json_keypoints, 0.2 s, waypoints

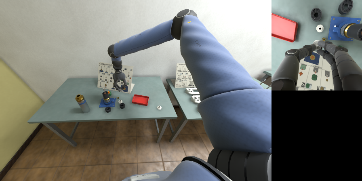R 829 -75 141, -1 0 -100, 24 97 0, 3, tips 0 -13 177, 15 12 178, -15 11 178. Base. Head -16 41. Camera 139 -28 707, 72 -21 -66, -28 -96 0
{"arm": {"points": [829.7, -75.1, 261.4, 826.1, -86.3, 141.4, 831.6, -64.3, 141.3], "thumb": [0.0, -13.4, 176.6], "index": [15.2, 12.1, 178.2], "middle": [-15.2, 11.3, 178.4]}, "base": [0.0, 0.0, 0.000], "head": [-0.281, 0.716]}

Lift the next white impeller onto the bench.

{"arm": {"points": [833.0, -98.6, 215.9, 830.3, -108.7, 96.0, 835.1, -89.1, 95.9], "thumb": [0.0, -5.4, 173.6], "index": [15.2, 6.4, 176.1], "middle": [-15.2, 3.3, 176.4]}, "base": [0.0, -0.1, 0.000], "head": [-0.278, 0.717]}
